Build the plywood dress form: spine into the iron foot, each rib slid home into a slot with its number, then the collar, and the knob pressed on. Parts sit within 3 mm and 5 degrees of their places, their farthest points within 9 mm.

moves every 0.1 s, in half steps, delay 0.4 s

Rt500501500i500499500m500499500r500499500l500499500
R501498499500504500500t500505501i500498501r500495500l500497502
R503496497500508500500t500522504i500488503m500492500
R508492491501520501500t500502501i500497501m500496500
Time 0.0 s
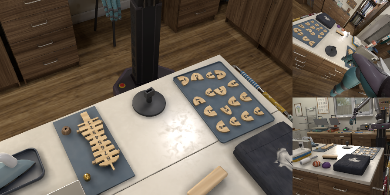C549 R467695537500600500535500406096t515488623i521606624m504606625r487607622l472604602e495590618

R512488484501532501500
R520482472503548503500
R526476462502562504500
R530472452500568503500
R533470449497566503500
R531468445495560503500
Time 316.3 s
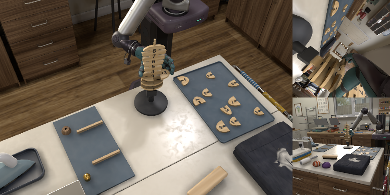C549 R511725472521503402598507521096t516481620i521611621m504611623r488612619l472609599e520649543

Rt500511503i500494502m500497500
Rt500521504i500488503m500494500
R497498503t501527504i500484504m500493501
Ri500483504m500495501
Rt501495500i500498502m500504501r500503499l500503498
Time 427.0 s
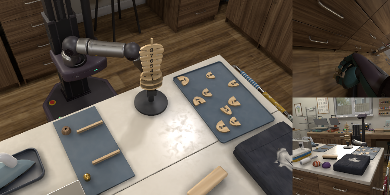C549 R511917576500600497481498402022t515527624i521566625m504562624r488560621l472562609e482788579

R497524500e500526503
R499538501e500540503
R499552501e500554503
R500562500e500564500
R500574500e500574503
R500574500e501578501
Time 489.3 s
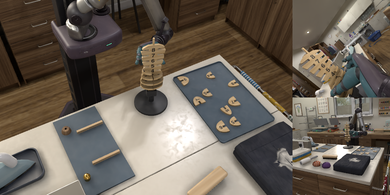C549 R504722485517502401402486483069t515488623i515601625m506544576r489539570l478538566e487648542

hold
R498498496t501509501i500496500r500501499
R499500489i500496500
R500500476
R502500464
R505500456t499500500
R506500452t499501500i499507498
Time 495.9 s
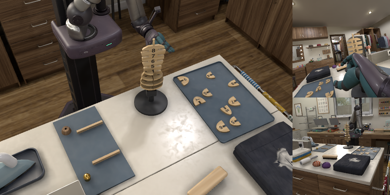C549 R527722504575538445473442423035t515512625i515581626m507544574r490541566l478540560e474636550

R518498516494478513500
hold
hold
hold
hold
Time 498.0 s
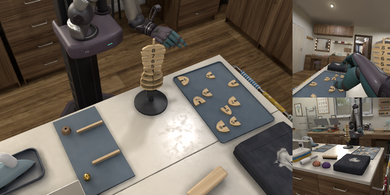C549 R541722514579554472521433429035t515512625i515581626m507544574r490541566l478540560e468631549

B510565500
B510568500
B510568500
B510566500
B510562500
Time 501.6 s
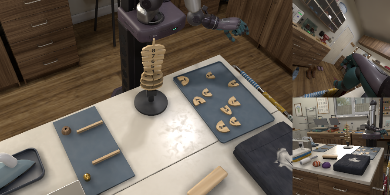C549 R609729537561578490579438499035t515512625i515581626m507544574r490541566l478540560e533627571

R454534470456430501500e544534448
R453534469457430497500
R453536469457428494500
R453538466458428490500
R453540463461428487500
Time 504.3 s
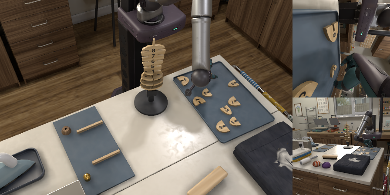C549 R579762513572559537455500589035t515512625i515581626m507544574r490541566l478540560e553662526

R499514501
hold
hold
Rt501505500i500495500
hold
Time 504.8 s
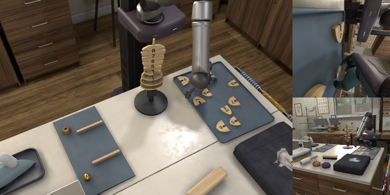C549 R579767513572559537455500589035t515512625i515581626m507544574r490541566l478540560e554665524

hold
Rt502505500i501494500
Ri501494500
Rt502505500i501494500
Rt502505500i501494500
R499502501t502505500i501493500
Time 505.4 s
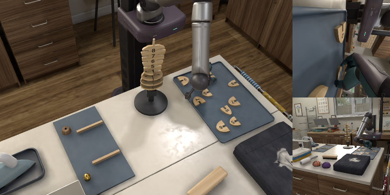C549 R579768513572559537455500589031t513515625i514578626m507544574r490541566l478540560e554665524

Rt502502499i501496499
Rt502507499i501492499m500500499r500500499l501500499
Rt502511498i502488498m500500497r500500497l501500497
Rt502513498i502487498
Rt502513498i502486497m500500497r500500497l501500497
Rm500500497r500500497
Rm500500497l500500498
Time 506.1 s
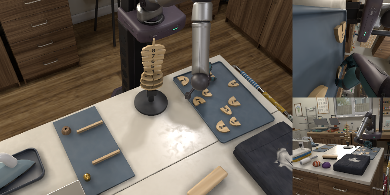C549 R579768513572559537455500589024t513519624i514573626m507544573r490541565l479540559e554665524

Rm500500497r500500497l500500498
hold
Rm500500497r500501497l500501498
hold
R499500501m500500497l500501498
R499490501r499501498
R499480501
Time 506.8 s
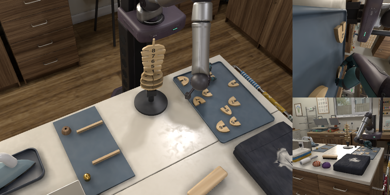C549 R579768513572559537455500589023t513520624i514573625m507544566r490541559l479540553e554666524

R500466500500506500500t502511498i502489498m500501499l500501499
R500458497499514499500t501508499i501492499r500501500
R503456494500530497500t501506499i501494499m500500501r500501501l500500501
R505458488500544497500m500499502r500500502e478458518
R506462484501560496500i501493499m500499503l501499502
R507464480500572494500t500507499r500499502
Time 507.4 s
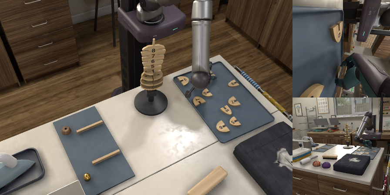C549 R579765513572559536456500590024t514520624i515572625m507545563r490542556l478542551e554664525

R507466480501578493500
R506468478501582493500
R503470479501584493500
R502472477502584491500
R499474477502584491500
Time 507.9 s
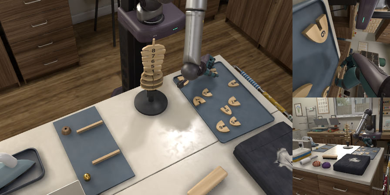C549 R581758510581557510488500599024t514519624i515573626m507544566r490542559l479541553e549655528

R497476479502584491500
R496476478502584491500
R493476478501582490500m500500501
R490476478500582492500t500508499i501492499
R485476475498584490500t500509498i501491498m500500499r500501499e497470551
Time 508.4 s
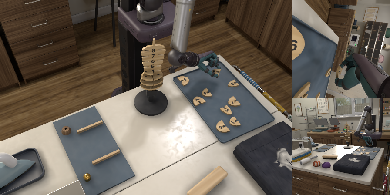C549 R582752503577553466542499591024t514519624i515573626m507544566r490542559l479541553e542646534

R482476475498584490500t501508499i501492499m500501498l500500499
R477476474497584492500t501509499i501491499
R472474472498584493500t501511498i501490498m500501498r500500498
R466472472497584495500t501512498i501489497l500501499
R462470471497584495500t501513498i501487497r500501498
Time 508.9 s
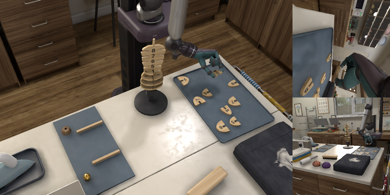C549 R580747497551549430583494556024t514519624i515572625m507544566r490542559l479541553e538638543

R459470471496584496500m500500499l500501499
R453466471497586497500
R447464469499586499500
R443460468501586499500
R437458468501586499500
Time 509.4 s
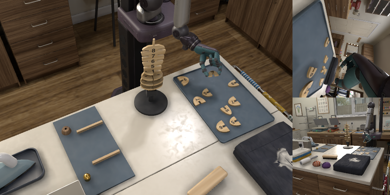C549 R573742491509546412599491505024t514520624i515572625m507545564r490543556l478542552e539633554

R430454467504584498500
R424452464506584500500
R417448463508584500500
R409446461511584499500
R399442460515582498500
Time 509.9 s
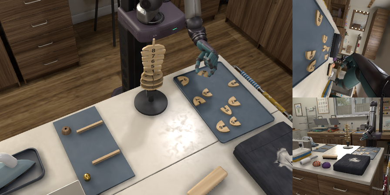C549 R561736484461546420587490451024t514520624i515572625m507545563r490543556l478542551e540630566

R390440461517580496500
R388446464518570495500
R394454469517558493500
R412466478512540495500t501511498i502489498
R435478485508524497500t500508499i501493499
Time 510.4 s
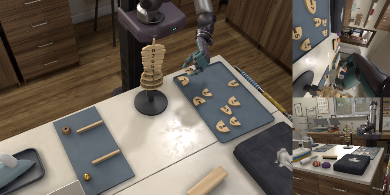C549 R543726479426550455549494413024t514520624i515572625m507545563r490543556l478542551e537628570

R460488494t500507499i501494499m500499501r500499501l501499501
R479494497m500499502r500499502l501499502
Rm500499503r500499502
hold
hold
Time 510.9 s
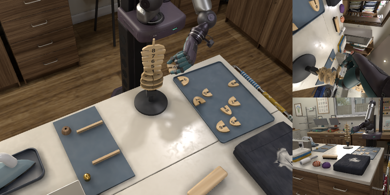C549 R526719475418555485519502402024t514519624i515572625m507545563r490543556l478542551e532627567

R487500499497500500500
R479500500
R470500497
R469500496497500500500
R469500496
R471500496499502499500
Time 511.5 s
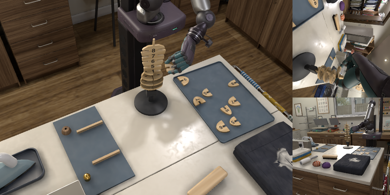C549 R524719474418555486518502402024t514519624i515573625m507544566r490542558l479541553e532627567

R473498497501500496500
R476496497501500493500
hold
Rt501504500m500500501r500500501l500500501
Ri500497500
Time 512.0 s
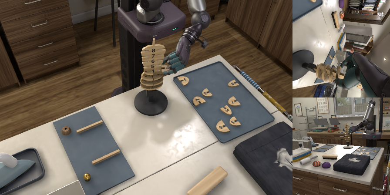C549 R519719473418555486517501402024t514519624i515573625m507544566r490542558l479541553e530626567

Rt501502500
Rt501503500i500496500
hold
Rt501504499i500496499
Rt501505499i500495499
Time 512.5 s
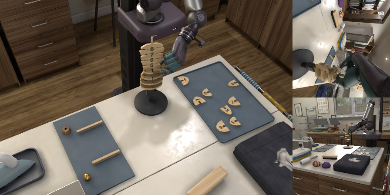C549 R516719473419558486517501402015t514526624i516567625m507544567r490542559l478541554e528626568

Rt502506499i501494499m500501499r500500499l501500499
Rt502506499i501493499m500501498r500500498
Rt502507498i501492498m500500497l500501498
R493500502t502508498i501491497m500500497r499501498
R492502500
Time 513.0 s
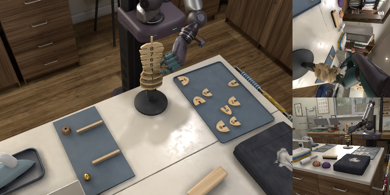C549 R516718473419558486517501402012t514528624i515565625m507544567r490542559l478541554e528626568

Rt502509498i502490498l500500499
R492502500r500500499
hold
hold
hold
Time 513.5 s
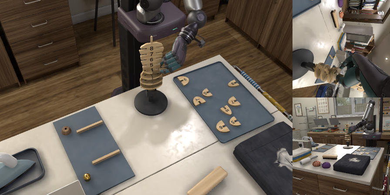C549 R516718473420558486517500402010t514529623i515564624m507544563r490543557l478542552e528626568

hold
R493502502t501507499i501493498
Rt500502500i500498500
Rt500499500i500501500
Rt500497500i500503500
Rt500495500i500504500
Rt501483500i500516500m500499505r500500503l501498502
Rt502481500i500516500m500499506r500499504l501497503
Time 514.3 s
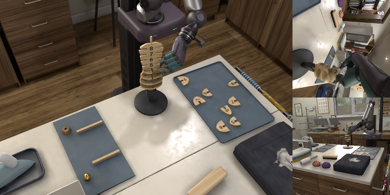C549 R516718473420558486517500402010t514529624i515565625m507544563r490543556l478542551e528626568

Rt501488500i500510500m500500506r500498507l500499504
Rt500497500i500502500m499500506l500499503
Rt500502500m499500505r500501503
Rr500500502l501500502
Rr500500502l501500502
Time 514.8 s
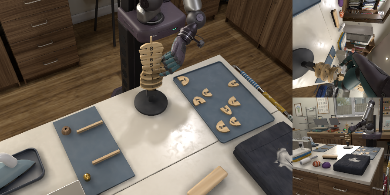C549 R515719473419558486517501402036t515512624i515581625m507543568r490542559l479539553e528626568

R501498501t500494501i500506500m500500501
R509498502t500482501i500517500r500499501l500500502
R522496506t500477499i500520499
R540496509i500516498
R556494513500498500500
R555492514499492504500
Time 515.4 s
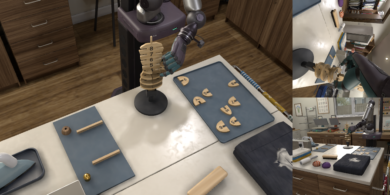C549 R515719473419558486517500402038t515511624i515583626m506543574r490541565l479539558e528626568

R545490513498482509500
R522488512495468517500
R502486510493454523500
R484482509489442525500
R472480507486434525500
